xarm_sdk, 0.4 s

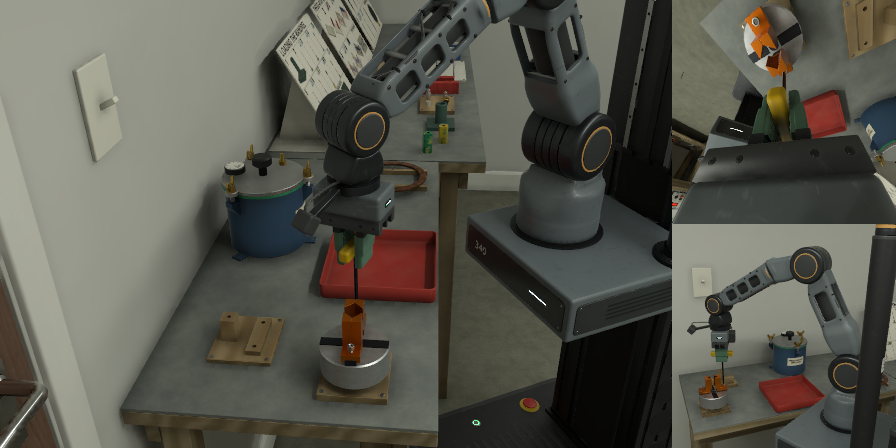R 490 110 195, 0 -1 -100, 68 -73 1, 15. Base. Camera 783 845 679, -30 -82 -48, -93 36 -4
arm.set_servo_cartesian([489.6, 110.2, 194.5, 179.7, 0.1, 42.9])
arm.set_gripper_position(138)
base.move(0.0, 0.0, 0.0)

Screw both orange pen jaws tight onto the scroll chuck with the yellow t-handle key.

arm.set_servo_cartesian([489.0, 109.5, 199.7, 179.9, -0.1, 51.4])
arm.set_gripper_position(4)
